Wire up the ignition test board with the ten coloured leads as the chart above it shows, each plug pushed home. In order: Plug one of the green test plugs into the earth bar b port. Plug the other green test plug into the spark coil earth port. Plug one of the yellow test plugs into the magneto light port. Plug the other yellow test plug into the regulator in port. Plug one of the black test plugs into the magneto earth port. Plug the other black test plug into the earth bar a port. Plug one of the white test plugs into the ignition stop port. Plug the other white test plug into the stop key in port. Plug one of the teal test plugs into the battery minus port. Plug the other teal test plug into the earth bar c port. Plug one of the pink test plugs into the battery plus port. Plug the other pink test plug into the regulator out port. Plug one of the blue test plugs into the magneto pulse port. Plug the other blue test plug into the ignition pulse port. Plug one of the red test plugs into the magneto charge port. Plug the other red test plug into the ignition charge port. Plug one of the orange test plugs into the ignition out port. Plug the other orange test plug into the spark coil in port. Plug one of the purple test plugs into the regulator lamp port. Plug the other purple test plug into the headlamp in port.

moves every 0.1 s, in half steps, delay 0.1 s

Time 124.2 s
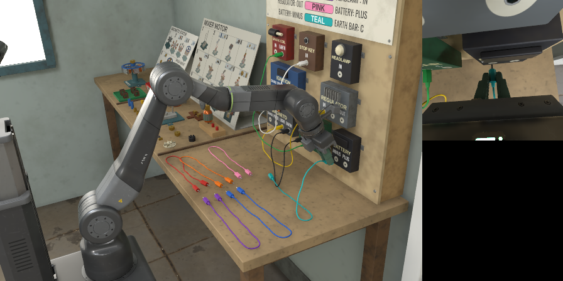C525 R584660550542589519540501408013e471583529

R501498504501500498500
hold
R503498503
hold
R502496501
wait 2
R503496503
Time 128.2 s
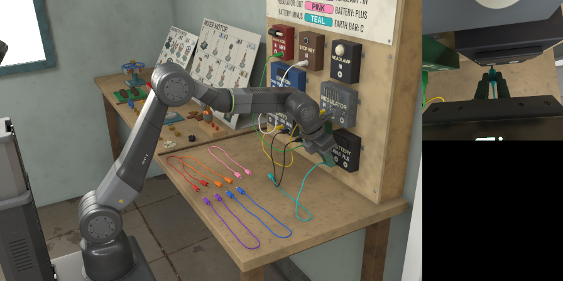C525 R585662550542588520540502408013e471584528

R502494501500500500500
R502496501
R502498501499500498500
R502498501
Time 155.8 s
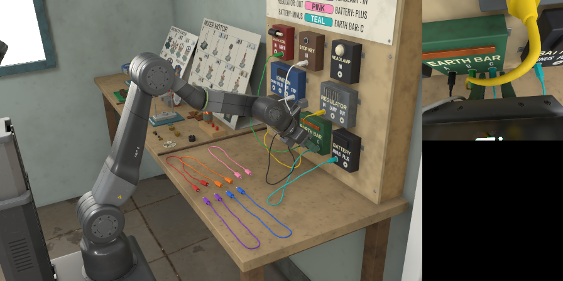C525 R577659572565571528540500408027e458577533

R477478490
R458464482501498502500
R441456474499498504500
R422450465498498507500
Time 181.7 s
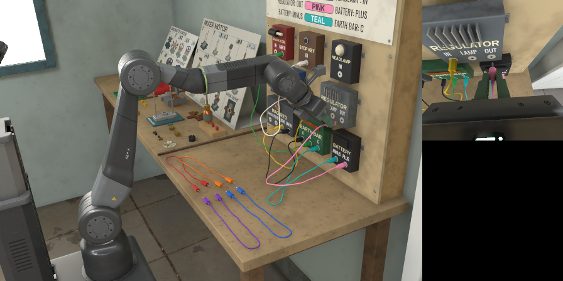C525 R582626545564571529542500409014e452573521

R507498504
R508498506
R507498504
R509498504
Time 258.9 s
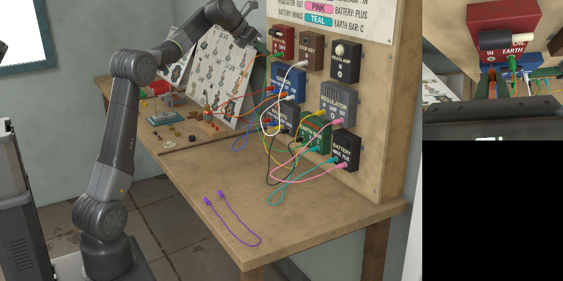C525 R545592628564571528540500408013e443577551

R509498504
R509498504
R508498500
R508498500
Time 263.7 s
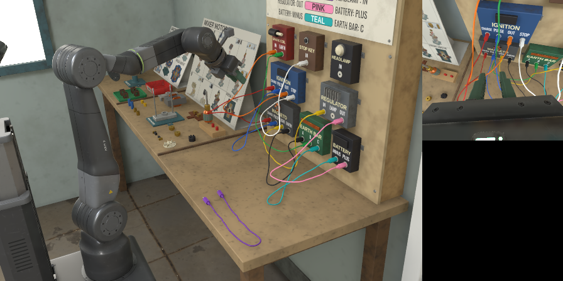C525 R520609598550570551571500430026e417565515

R463578408500456500500
R463578408498458501500
R464576410498458501500
R464578410498456501500
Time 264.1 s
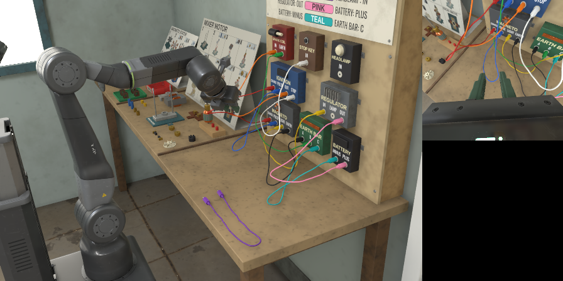C525 R512626577531570564590500456026e408565508

R463578408498456501500
R463578408498456501500
R463578406499456502500
R463580406499456502500
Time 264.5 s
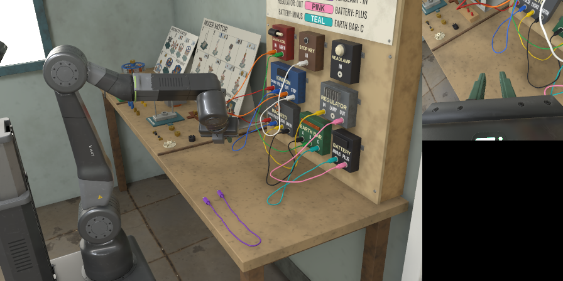C525 R503643557510570571599500487026e410565510

R463584408498454501500
R462588413498450501500
R464586427498452501500
R467580447498456501500
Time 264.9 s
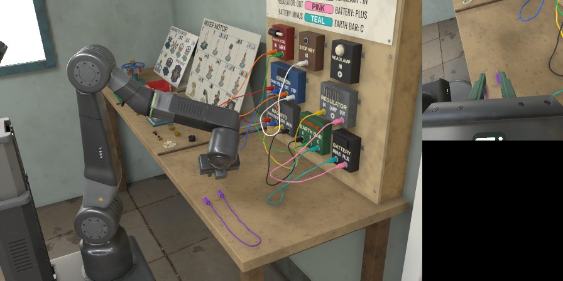C525 R495662538485570570598500521026e426566511

R473564468498464501500
R482548488498474501500
R491530498498484501500
R496512501
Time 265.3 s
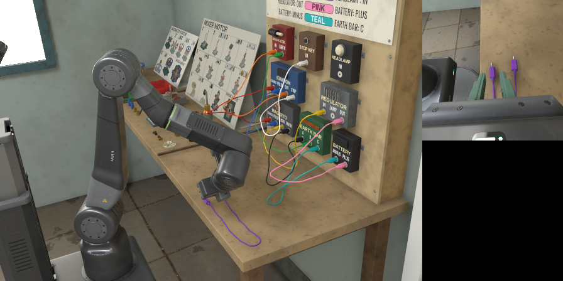C525 R490674532469570564590500544026e441569509

hold
hold
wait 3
R499500502
hold
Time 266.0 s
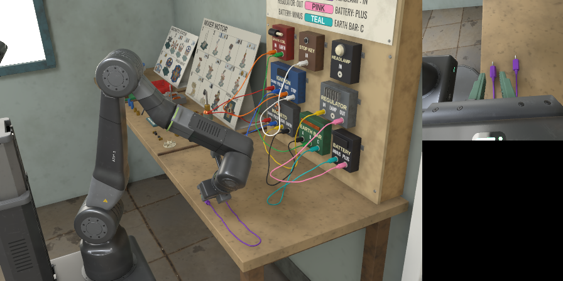C525 R490675532468570564589500545026e443569510

hold
R499502502
R493514512498502499500
R487526520
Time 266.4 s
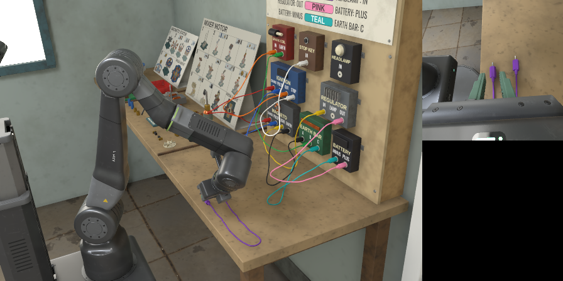C525 R490675532468570564589500545026e443569510

R488526518500502500500
R492522510500502500500
R495512505
hold
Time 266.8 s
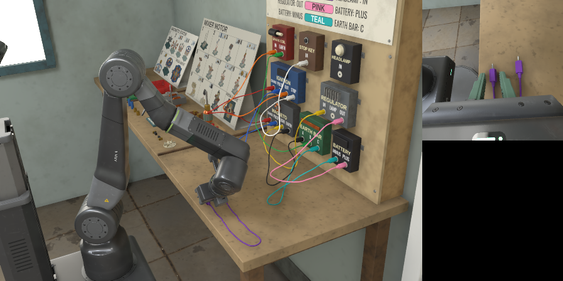C525 R488681536469571563590500544026e444570511

hold
R500500500500500500474
hold
hold
hold
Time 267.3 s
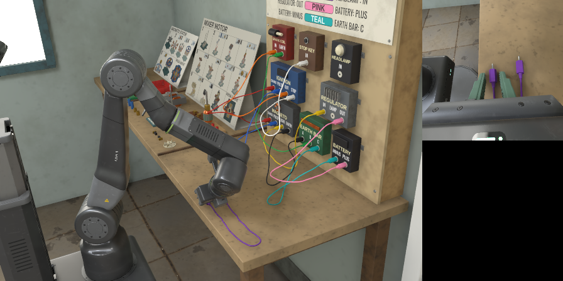C525 R488681536469571563590500544026e445570511

hold
hold
hold
hold
R504470501500512500500
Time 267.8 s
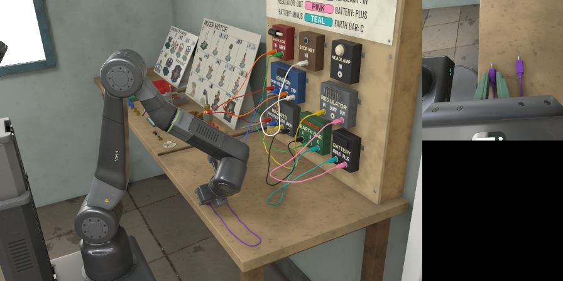C525 R488681536469571563590500544014e445570511

R518440504500526500500
R547426506499540498500
R579428508500550500500
R604436512500554500500
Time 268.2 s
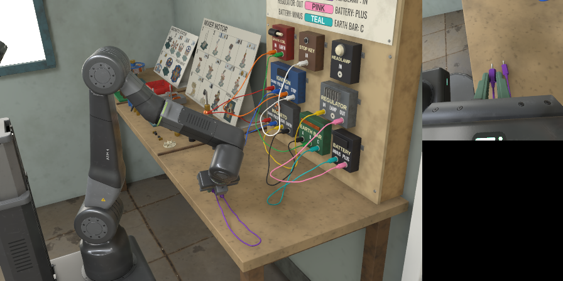C525 R496669537485571568598500522014e435567510

R616442517502554499500
R620440522502554499500
R616436525499556498500
R613432528499556498500
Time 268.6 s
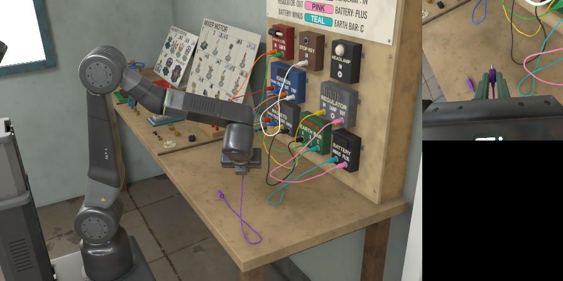C525 R521656540513571569598501481014e433567511

R610430527499556498500
R610432527499556498500
R610432527499556498500
R610434527499554498500
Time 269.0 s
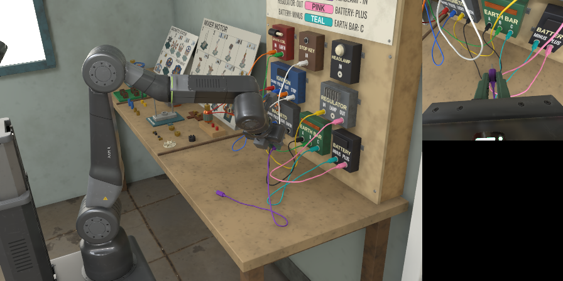C525 R546640546540572557582500442014e433567513

R609436527501554498500
R596448526501550498500
R581462524499542498500
R563476519499530498500
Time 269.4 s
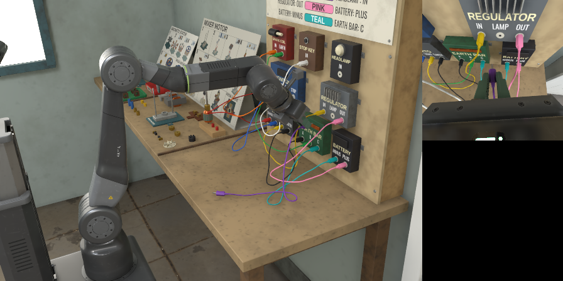C525 R568628551559571538554501416014e441569518

R545488515499522498500
R523494508499512498500
hold
hold
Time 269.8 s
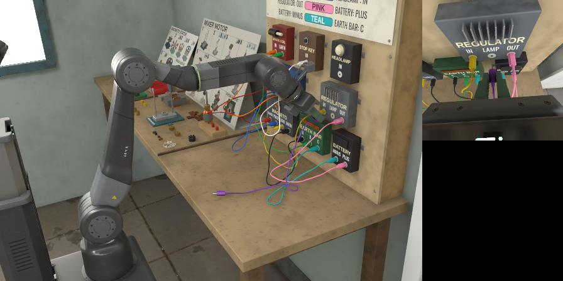C525 R577626554564571530542500409013e448571523

hold
hold
hold
R498498499
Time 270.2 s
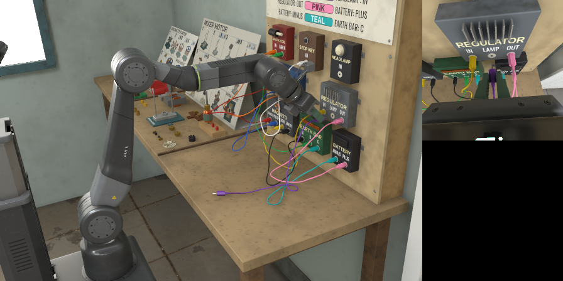C525 R576626554564571530542500409013e448571523

hold
hold
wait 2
R500498500
R505498503
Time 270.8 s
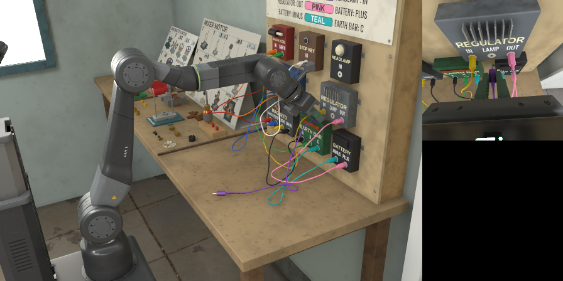C525 R576626554564571530542500409013e448571523

R507498504
R507498504
R507498504
R509498504
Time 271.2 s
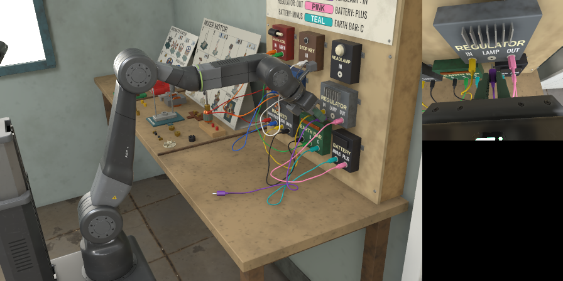C525 R578626555564571530542500409013e449572523

R509498504
R507498504
R507498504
R507498504
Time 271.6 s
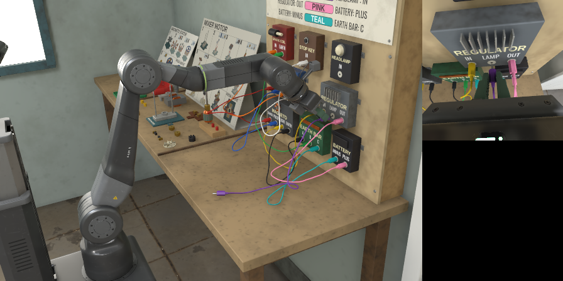C525 R581626556564571530542500409013e452573524

R507500504
R510500506
R512500505
R512500505
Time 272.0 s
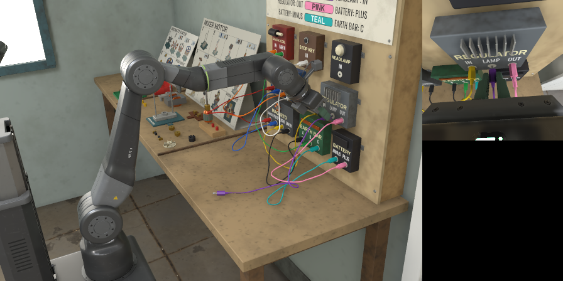C525 R582626557564571530542500409013e454574525

R512500507
R517500508501502498500
R519502509
R519502509503500495500
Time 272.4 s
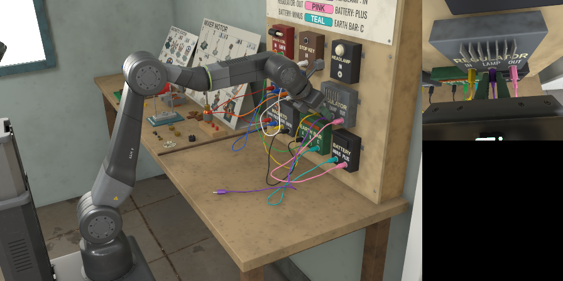C525 R584625557563572529542500409013e455575526

R521502511
R526502512
R528502513
R529502515
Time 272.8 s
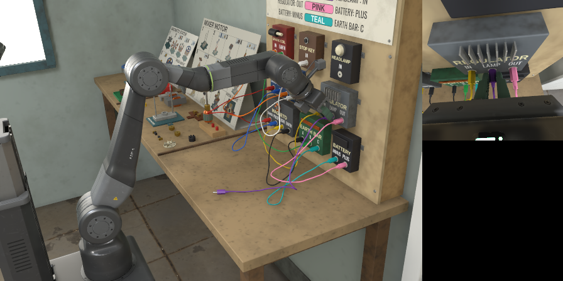C525 R584626557563572529542500409014e457576526

R505502503501500496500
hold
hold
hold
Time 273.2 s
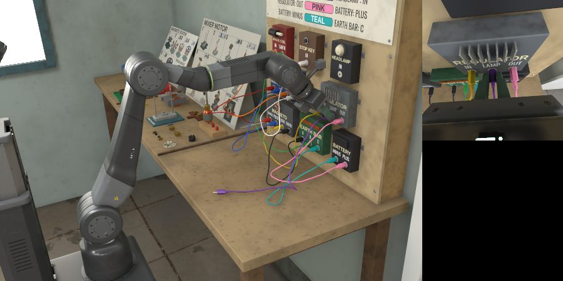C525 R584626557563572529542500409013e456575526

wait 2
R510498506504500493500
R512498507
R515498509504500493500
R517498510
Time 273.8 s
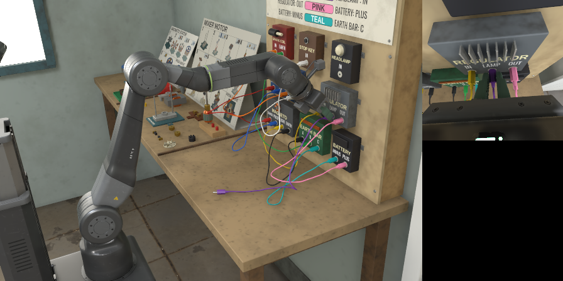C525 R584626557564571530542500409014e456575526

hold
R515498509
R510498506
R503498503
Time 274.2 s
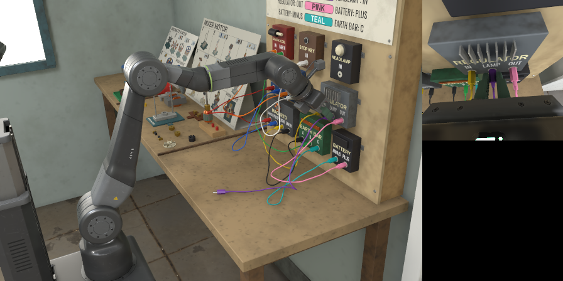C525 R584626557564571530542500409014e456575526

R501498502
R498498501501500496513
hold
hold
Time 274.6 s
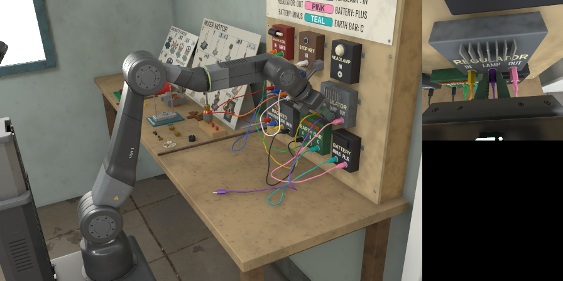C525 R584626557565569530542500409013e455574525

hold
hold
hold
R494496500
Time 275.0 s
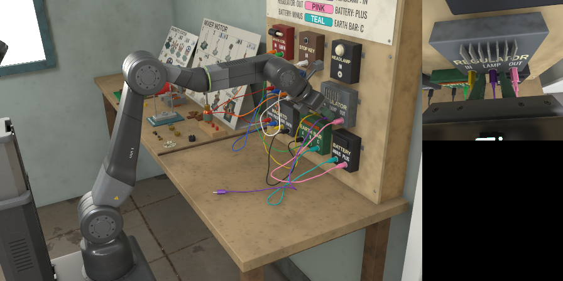C525 R584626558566569530542500409027e454574525

R484488494
R472480487
R453470477499500504500
R434466470496498507500
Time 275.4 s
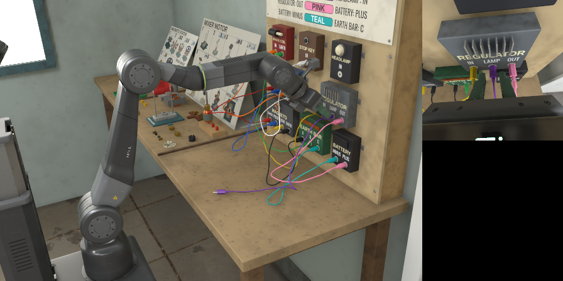C525 R580623556566569530542500409027e451573524

R416470464493490514500
R408484466491480519500
R422504477491466515500
R440520491494452508500
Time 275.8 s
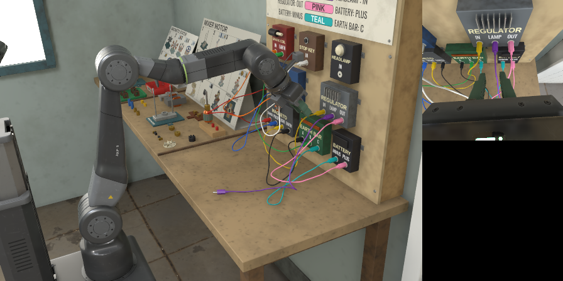C525 R562618549555577533551500414027e439568519

R454528500497446503500
R459528503500446500500
R461528502502446499500
R463528501502446499500
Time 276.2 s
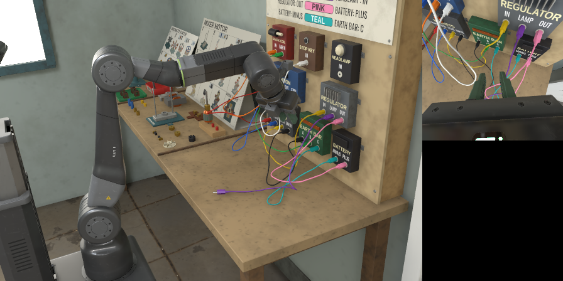C525 R552624549537578550581500441027e437568516

R464528503502448499500
R464528503502448499500
R463530501502446499500
R463532501502446501500
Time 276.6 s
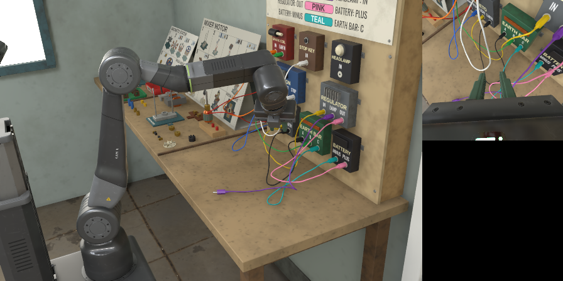C525 R544630549515577562597500477027e442569515

R459532501504446501500
R456534499504448501500
R454538500502448501500
R452542498502446501500
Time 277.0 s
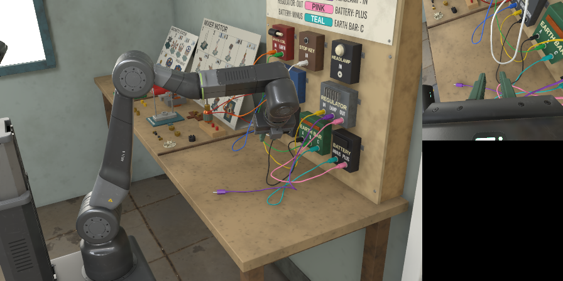C525 R536638549488575565598500518027e450572514

R448546497504446501500
R443552496505448503500
R434562495505448503500
R426572495505448505500
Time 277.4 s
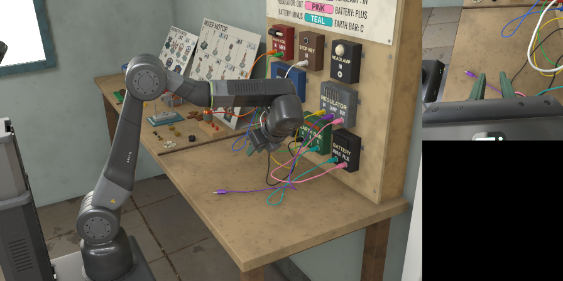C525 R524649549462573557583500555027e457574516

R424578495505448505500
R431578496503448505500
R445566496501454504500
R460554498501460502500
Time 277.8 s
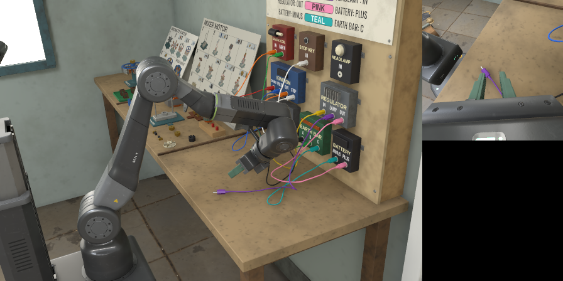C525 R509667548440569540556500583027e462577521

R473540499500470500500
R482526501500480500500
R490512501500490500500
hold
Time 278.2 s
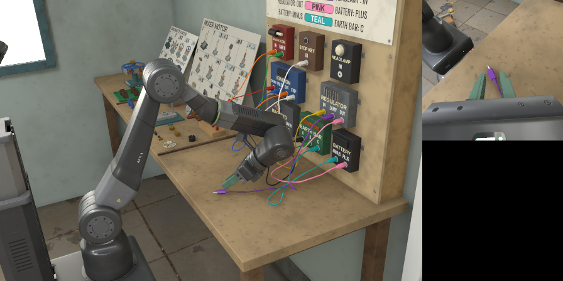C525 R503674548433568528538500592027e466580525

hold
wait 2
R488514503499500496500
R481530505498500494500
R481530505
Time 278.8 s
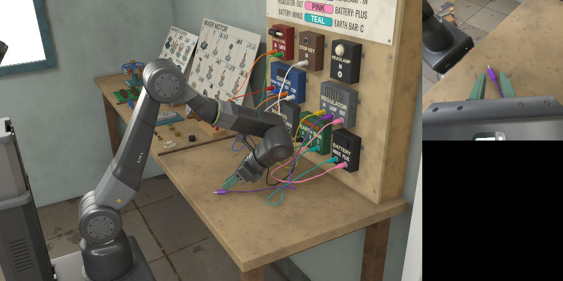C525 R503676548433569527538500593027e466580526

R488524503499500498500
R494514500
hold
hold
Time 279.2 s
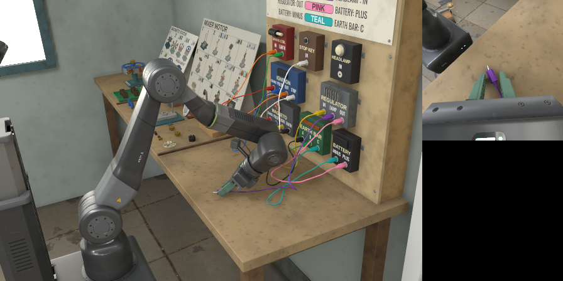C525 R500681549434571527538500593027e466581527

R498498501499500498474
hold
hold
hold
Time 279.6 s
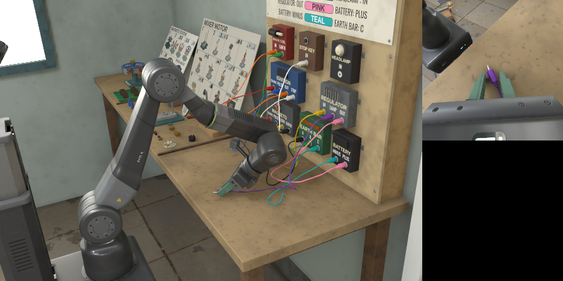C525 R500681549435571527538500593027e466580527

hold
hold
hold
hold
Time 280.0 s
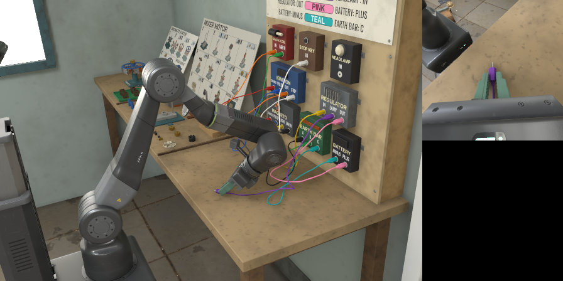C525 R500681549435571526538500593014e466580527

hold
hold
hold
hold
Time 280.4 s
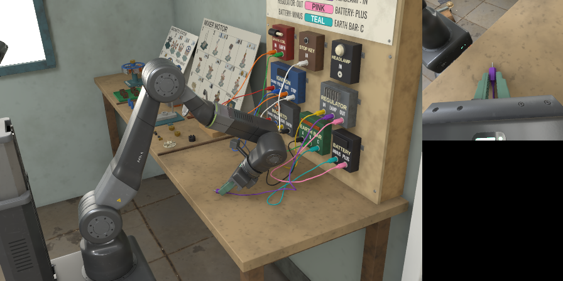C525 R500681549435571526538500593014e466580527

hold
hold
hold
hold
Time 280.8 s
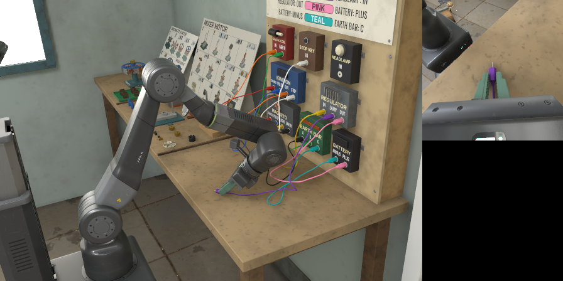C525 R500681549435571526538500593014e466580527

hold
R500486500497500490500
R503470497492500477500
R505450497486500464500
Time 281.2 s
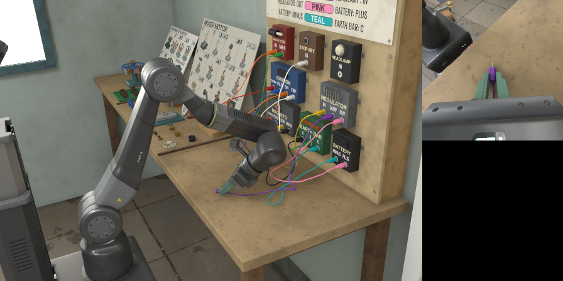C525 R500680549437573526538500593014e464579527

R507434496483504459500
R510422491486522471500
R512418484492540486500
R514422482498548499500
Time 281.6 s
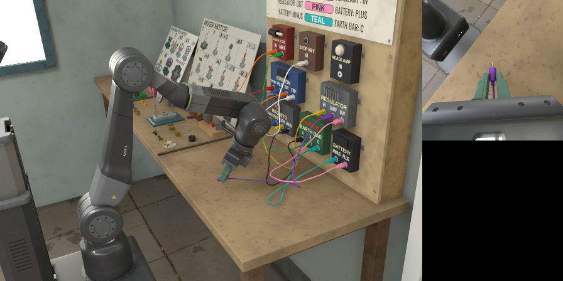C525 R502667548459589520544500590014e445570522

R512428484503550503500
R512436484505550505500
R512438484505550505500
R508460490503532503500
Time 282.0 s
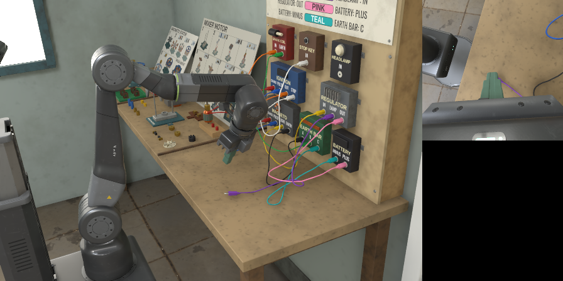C525 R505651544469589535574499567000e435567517

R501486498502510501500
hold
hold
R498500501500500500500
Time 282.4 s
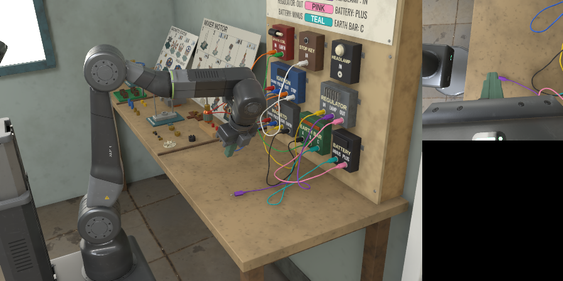C525 R507646543473587540583500556000e433567515

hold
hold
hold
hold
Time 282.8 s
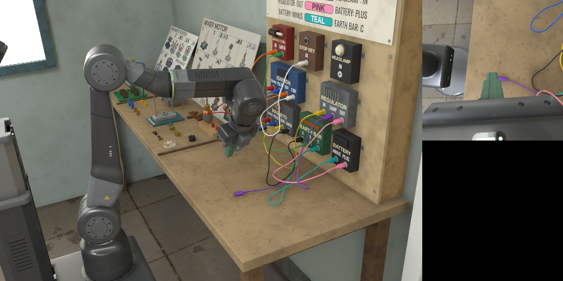C525 R506646543473587540583500556000e433567515

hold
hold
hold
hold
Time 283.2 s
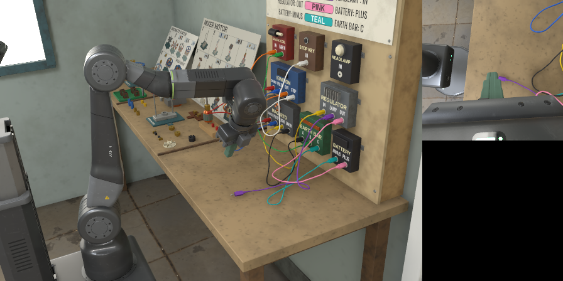C525 R506646543473587540583500556000e433567515

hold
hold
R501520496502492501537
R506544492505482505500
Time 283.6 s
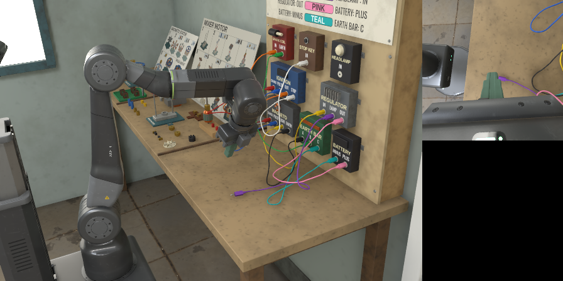C525 R506646543473587540583500556000e433567515

R519562493506470507500
R530566496506462507500
R538562504506458507500
R540554510505458505500
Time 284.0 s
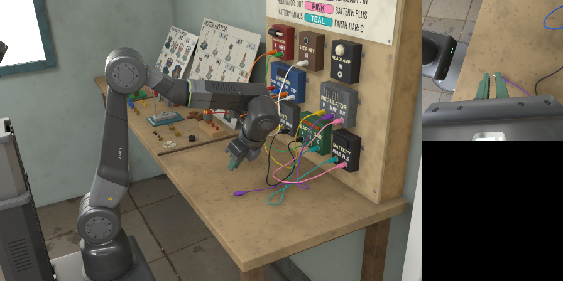C525 R510658541461584537570500572021e447571518

R528554511503462503500
R513556511501470502500
R498548509500482500500
R491534506500490500500
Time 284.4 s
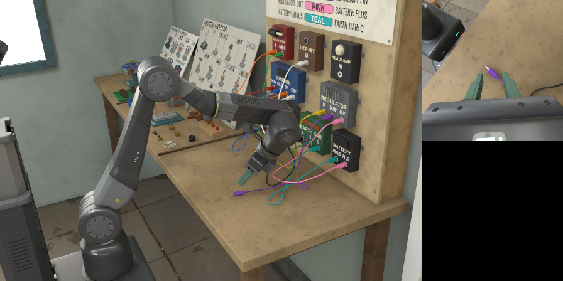C525 R517671544449582527547500588037e464579523

R492516502
hold
hold
hold
